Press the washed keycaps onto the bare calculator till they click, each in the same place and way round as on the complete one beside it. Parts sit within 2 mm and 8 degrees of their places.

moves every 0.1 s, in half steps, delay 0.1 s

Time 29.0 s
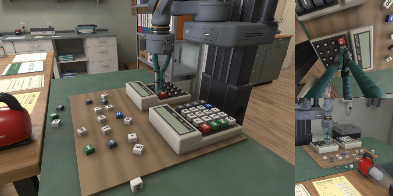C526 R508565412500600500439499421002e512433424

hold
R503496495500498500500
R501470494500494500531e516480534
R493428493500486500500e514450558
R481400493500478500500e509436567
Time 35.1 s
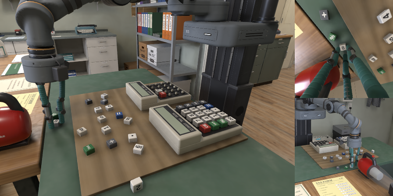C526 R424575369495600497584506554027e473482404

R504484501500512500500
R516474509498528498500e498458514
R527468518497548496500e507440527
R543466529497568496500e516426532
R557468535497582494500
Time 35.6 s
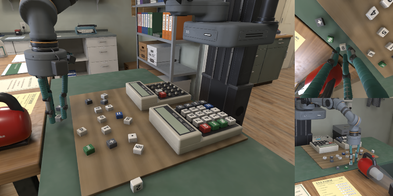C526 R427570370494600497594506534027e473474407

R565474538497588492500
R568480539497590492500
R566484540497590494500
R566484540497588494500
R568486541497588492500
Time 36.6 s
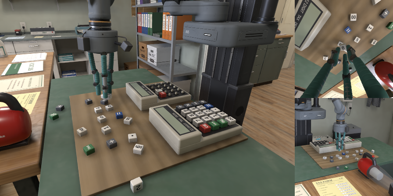C526 R462560391496600498526499403027e490443424

R566490540499590496500
R566490540497588496500
R566490540499588494500
R566490540499590494500
R566492540499590496500e540480530
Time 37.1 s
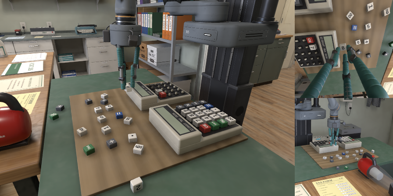C526 R480556402497600498445497416027e500434431

R566494540499590496500e540482530
R566494540499590496500e539484524
R563498538501590496500e538488522
R559502535501590496500
R552506532499584496500
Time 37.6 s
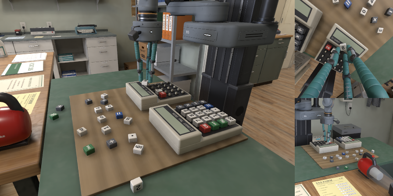C526 R498555413498600499401498486027e512429439

R534506521499564496500
R516506511501542496500e513512516
R509508507502530498500e528528534
R509506507500528500500e544540545
R512504508498528500500e550538544
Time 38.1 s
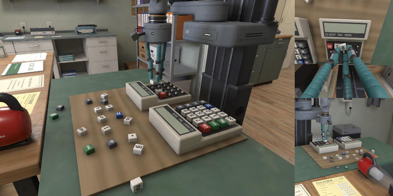C526 R506557418500600501408500540027e519431445

R509506505498526498500e542536531
R500508502497522496500e519524517
R496506501499514496500e501510506
hold
hold
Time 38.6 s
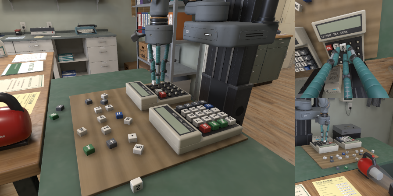C526 R508558419501600500419501558027e527439451

hold
hold
hold
hold
hold
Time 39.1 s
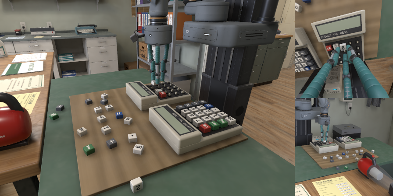C526 R508558419501600500419501559027e527439451

R502512500
R504524499500500498500
R504526499
R500522500
R500514502
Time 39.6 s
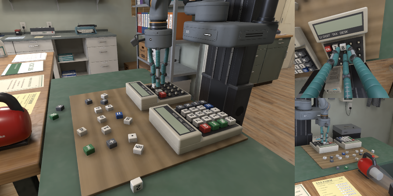C526 R508562419502600500419502558027e526441450

R500504500500500500510
R500500500500500500505
hold
hold
hold
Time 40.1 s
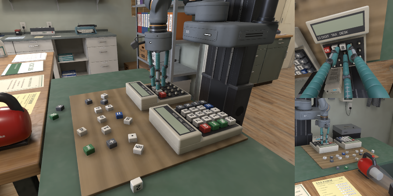C526 R508564419502600500419502558032e525443449

R500498500
R500496500
hold
R498498498500498500468
hold
R496500499500500502500
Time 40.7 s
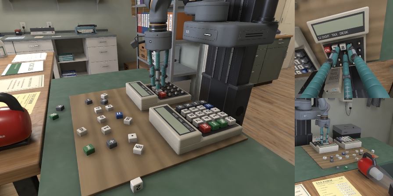C526 R508563419502600500418502558030e525442449

R496500499
R496500499
R496504499
R495510497
R493510495
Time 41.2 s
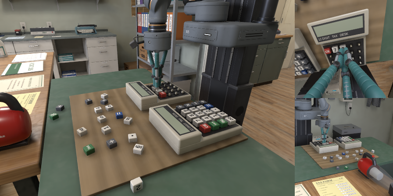C526 R507564419501600500419501558002e525443449

R491508495e500514500
R493514497
R493520497
hold
hold
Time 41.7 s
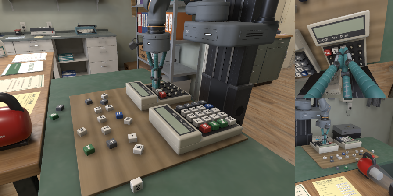C526 R506565418501600500419501558002e524445449

R497508496500496502500
R497496496501490504531
R497470494500472502500e498470502
R497444492500452500500e486450502
R485440482500434500500e480450499
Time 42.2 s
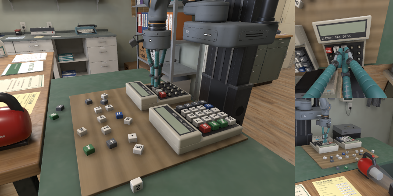C526 R506560418500600500411500545012e525442449

R473454472500422500500
R460478454500416500500
R448498442500414500500
R441510437500414502500
R440514435500416502500
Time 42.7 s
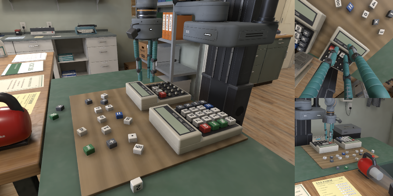C526 R495553407500600500404500471037e516437444

R442516435500416502500
R440516435498414502500
R441514437498414502500
R441514437498414502500
R440514435498414502500e462542454
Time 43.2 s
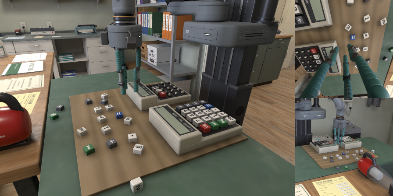C526 R479557389500600501455501411037e503445430

R440516435498414502500
R441516437498414502500
R440516435498414502500
R440518435498414502500
R441520437498414502500
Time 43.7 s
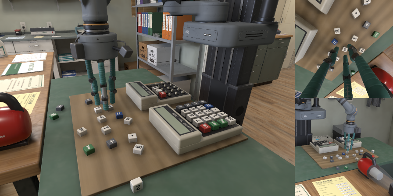C526 R462561371500600500534500406037e492457415

R445520440498416502500
R448520446498416502500
R458520456498422502500
R468520469498430502500
R481516481498448502500
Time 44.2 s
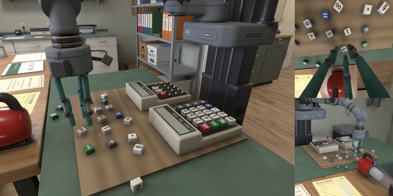C526 R449567357501600500590499456037e484470400

R488512492498468502500
R495506497500484502500
R498502498
hold
hold
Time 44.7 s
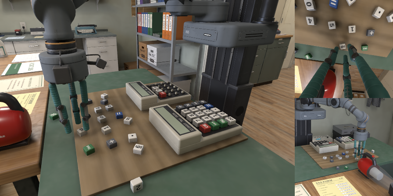C526 R447569355500600500597500476037e483474396

hold
R498508502
R496514501
R496516501
R500516500
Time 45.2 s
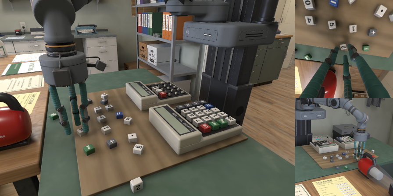C526 R447571355500600500597500476037e483476396

hold
R500504498498500500486
hold
hold
hold
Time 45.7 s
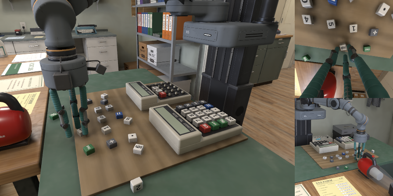C526 R447573355500600500597500476029e482477396

hold
hold
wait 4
R502498502
R508484509500498500500
R516468520500494500500
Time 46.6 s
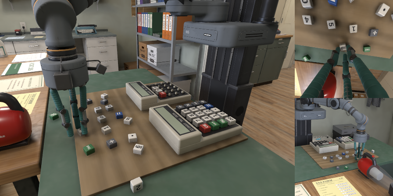C526 R447572355500600500597500476027e482477397

R538458546500486500500e517436550
R561454573502476500500e530422572
R574456589502466498500e538416579
R577462592502458498500
R579468592502454498500
